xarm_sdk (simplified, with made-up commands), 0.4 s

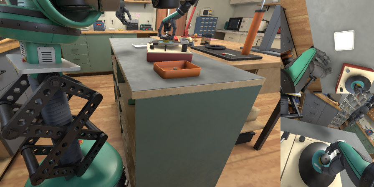R 601 -179 969, -1 0 -100, -26 97 0, 51, tips 15 14 124, 24 79 126, 6 80 126, -10 40 66, -22 40 59. L 587 132 1050, 0 -82 -57, 0 -57 82, 14, tips 15 -32 125, 24 -61 125, 6 -61 125, -10 -40 66, -21 -39 60. Base. Camera -158 -677 1057, 65 60 -47, 69 -73 1
right.set_servo_cartesian([600.5, -178.8, 968.8, 179.9, -0.4, -165.0])
right.set_gripper_position(449)
right.move_thumb(14.8, 13.9, 124.3)
right.move_index(23.7, 79.3, 125.5)
right.move_middle(5.9, 80.0, 125.6)
right.move_ring(-9.9, 40.1, 66.1)
right.move_little(-21.6, 39.6, 59.3)
left.set_servo_cartesian([586.8, 132.3, 1050.0, 125.0, 0.1, 0.3])
left.set_gripper_position(126)
left.move_thumb(15.1, -31.9, 124.6)
left.move_index(23.6, -61.0, 125.2)
left.move_middle(6.2, -61.1, 125.1)
left.move_ring(-10.0, -40.3, 65.8)
left.move_little(-21.0, -39.4, 59.7)
base.move(0.0, 0.0, 0.0)

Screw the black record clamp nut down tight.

right.set_servo_cartesian([600.0, -178.7, 968.2, 179.9, -0.4, -165.8])
right.set_gripper_position(327)
right.move_thumb(14.9, 20.1, 124.3)
right.move_index(23.7, 70.2, 125.6)
right.move_middle(5.9, 70.6, 125.6)
right.move_ring(-9.9, 40.1, 65.9)
right.move_little(-21.6, 39.7, 59.0)
left.set_servo_cartesian([586.7, 132.3, 1050.1, 125.0, 0.1, 0.3])
left.move_thumb(14.3, -31.3, 124.9)
left.move_middle(6.2, -60.9, 125.1)
left.move_ring(-10.0, -40.4, 64.9)
left.move_little(-20.7, -39.4, 59.8)
base.move(0.0, -0.1, 0.0)
